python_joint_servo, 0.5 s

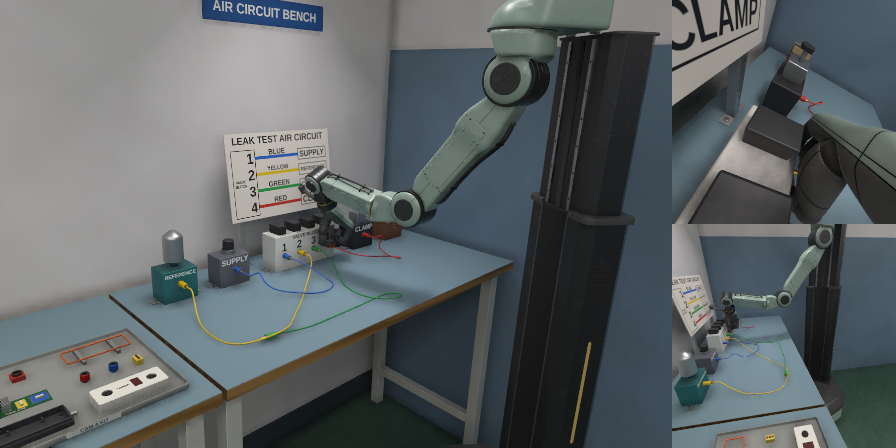R joints 48 30 70 -26 -101 102, 421 -498 860, 22 0 -97, -87 -46 -20, 0, tips 18 43 127, 24 68 130, 8 54 76, -14 52 67. Torso joints 702. Base. Camera 615 1114 1413, -13 -95 -28, -99 12 3
arm.servo_j([0.831, 0.520, 1.226, -0.461, -1.760, 1.785])
arm.gripper.move(0.000)
arm.move_thumb(0.018, 0.043, 0.127)
arm.move_index(0.024, 0.068, 0.130)
arm.move_middle(0.008, 0.054, 0.076)
arm.move_ring(-0.014, 0.052, 0.067)
torso.move(0.702)
base.move(0.000, 0.000, 0.000)

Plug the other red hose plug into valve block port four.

arm.servo_j([0.827, 0.558, 1.165, -0.460, -1.731, 1.789])
arm.move_thumb(0.027, 0.070, 0.110)
arm.move_index(0.032, 0.040, 0.110)
